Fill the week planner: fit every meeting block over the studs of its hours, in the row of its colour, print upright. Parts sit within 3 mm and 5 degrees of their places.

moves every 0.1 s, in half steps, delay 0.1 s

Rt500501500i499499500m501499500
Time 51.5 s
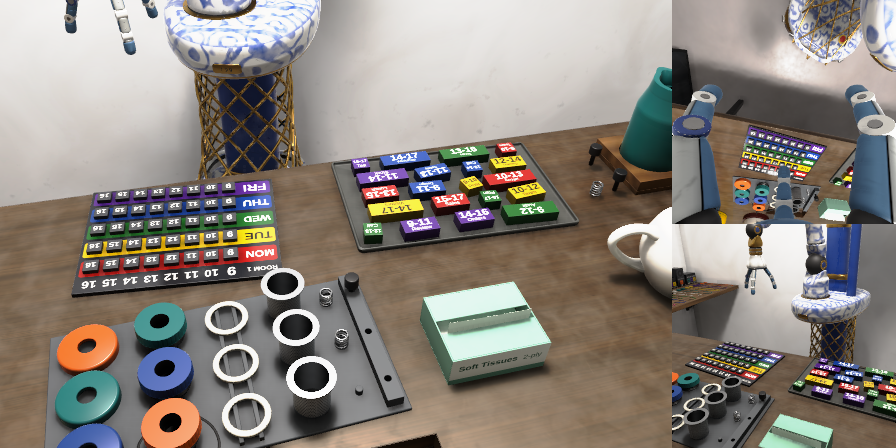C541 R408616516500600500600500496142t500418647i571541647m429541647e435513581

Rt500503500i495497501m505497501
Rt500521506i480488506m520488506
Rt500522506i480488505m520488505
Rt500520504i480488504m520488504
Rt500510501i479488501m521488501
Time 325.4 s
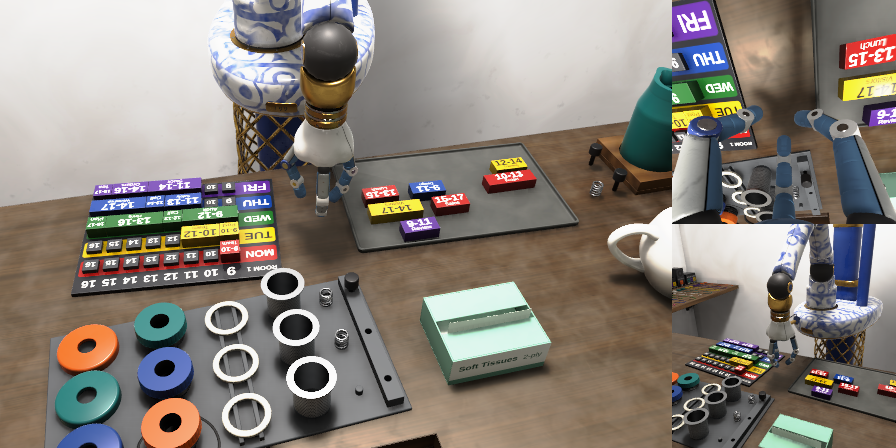C541 R499654447495600502591505460038t500464647i519511647m481511647e491536502

R614500566500412500500
R612498564500412500500
R614500566503410500500
R614500566501410498500e537502524
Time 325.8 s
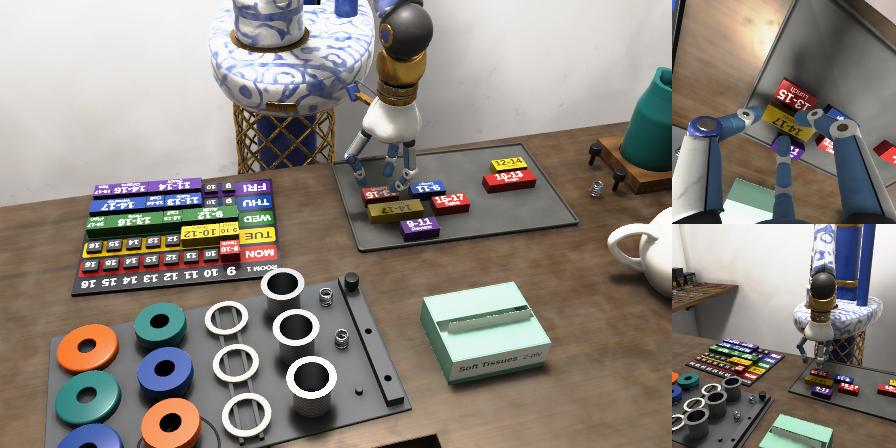C541 R525654461494600499596506529038t500464647i519511647m480511647e498533509

R612500564501412498500
R614500566500412500500
R611502566500412500500
R611506566500412497500
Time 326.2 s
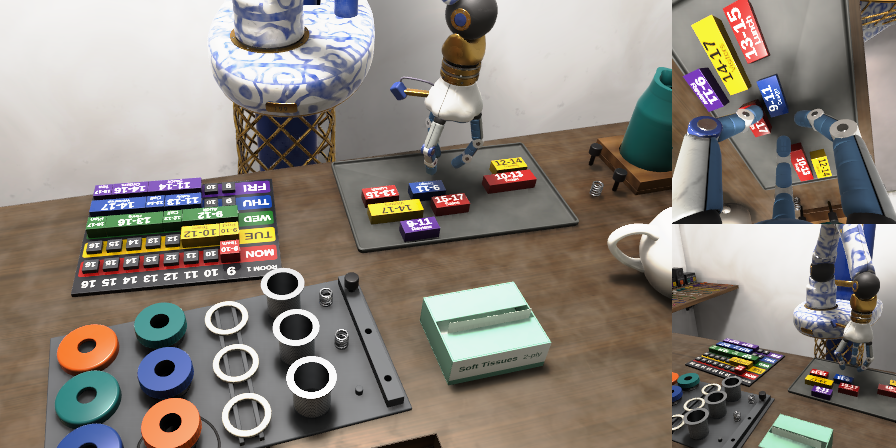C541 R551654474496600496555506583038t500464647i519511647m480511647e507535513

R607512561500416497500
R597518555501424498500
R574522542501440498500
R552522531501456498500
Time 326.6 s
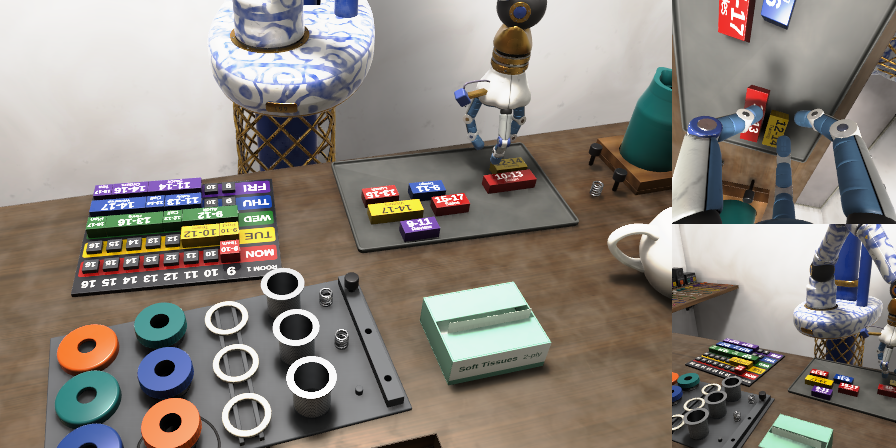C541 R572656486499600495502505600038t500464647i519511647m480511647e516541513

R529518518500476497500
R511512509500490497500
R502506501
R498504499
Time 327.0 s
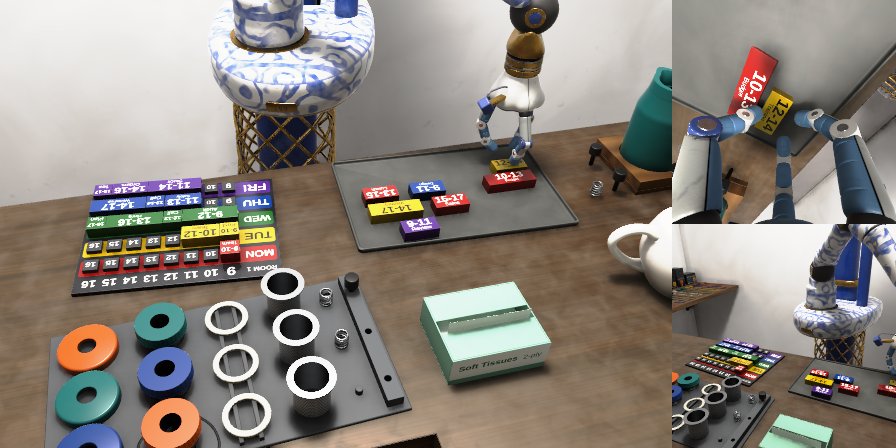C541 R580661490501600495479505598038t500464647i519511647m480511647e520546513

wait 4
R500500500
hold
hold
R501494498510500503500
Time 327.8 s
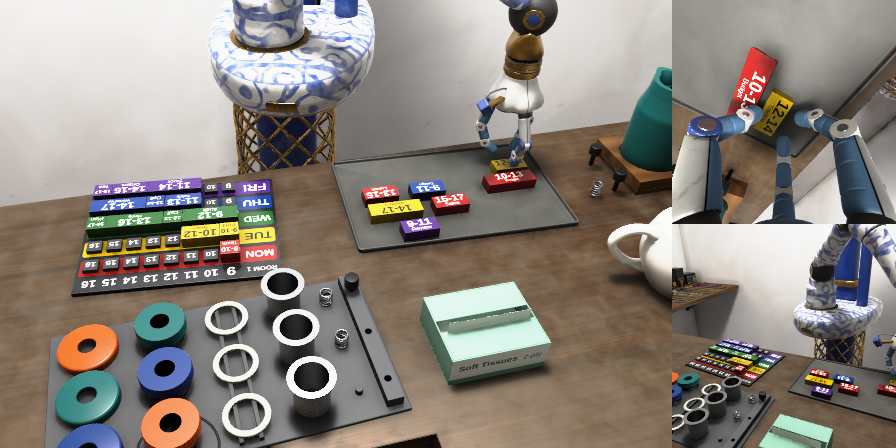C541 R580661490501600495480505598038t500464647i519511647m480511647e521546512

R502490497519500505500
R504490495523500506500
R504490498523500506500
R502496497526500505500
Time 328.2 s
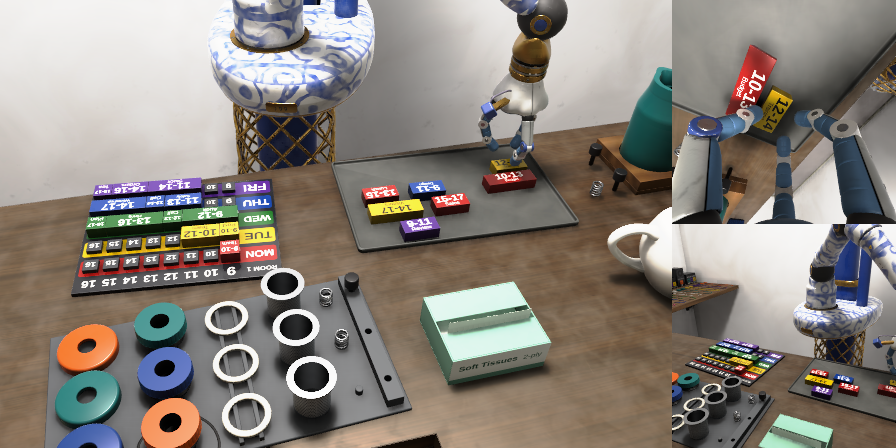C541 R580660490499600504480496598038t500464647i519511647m480511647e519550507

R502500494528500507500
R502508497518500504500
R502514501
R500512500
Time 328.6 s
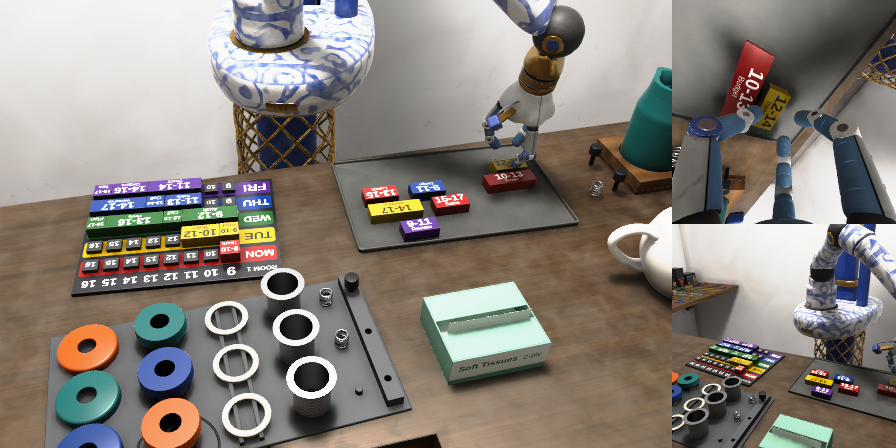C541 R581660490495597524480476595038t500464647i519511647m480511647e519558500

hold
R499502502
R498500506
R498500506
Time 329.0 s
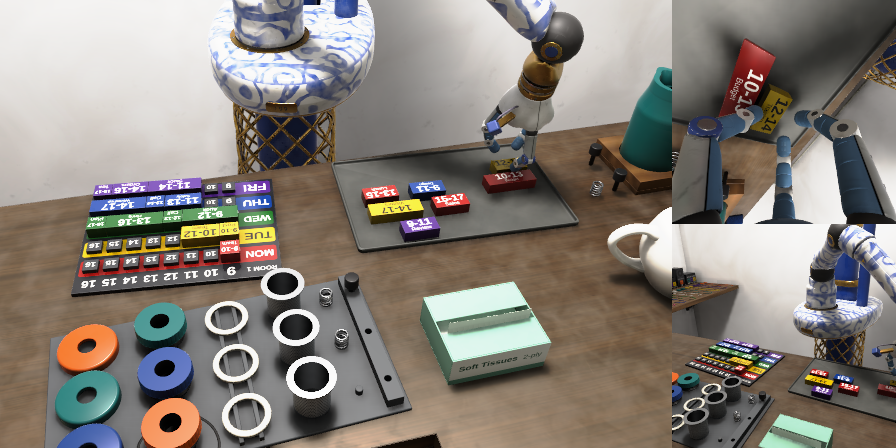C541 R581661490495597524480475595038t500464647i519511647m480511647e519559500

R498500509
R497500510
R498500509t500501500
R499498504t500501499
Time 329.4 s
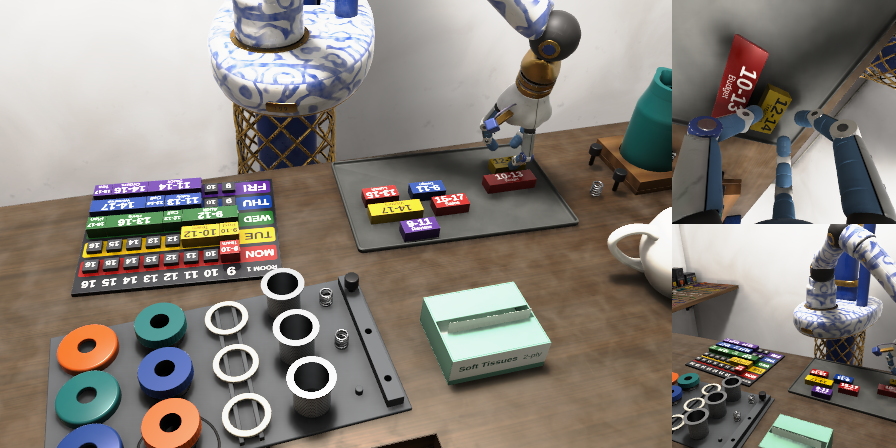C541 R581661491495597524480476595038t500464647i519511647m480511647e519557501

R499496502502500501500
R500490500
R501484498498500499500t500499501
R498488499488500496500t500499501
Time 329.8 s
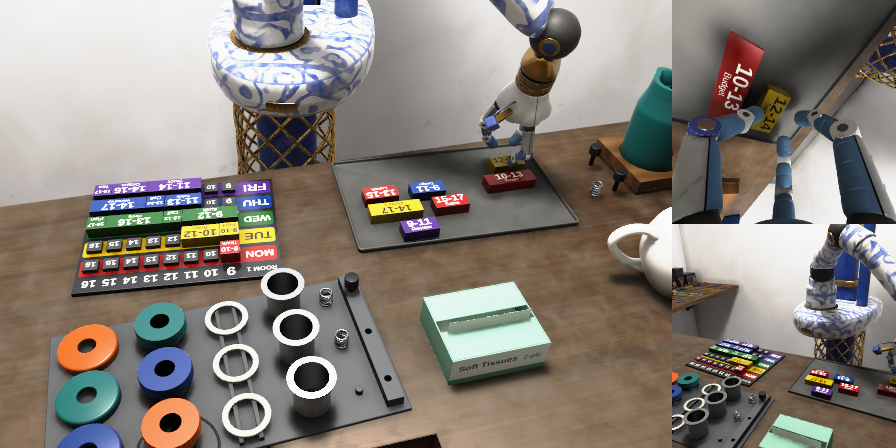C541 R580661492494597524480475595038t500465646i519511647m480511647e519557501

R497498500477500494500
R500504503474500495500e510462543
R500506503471500495500
R499508502469500494500
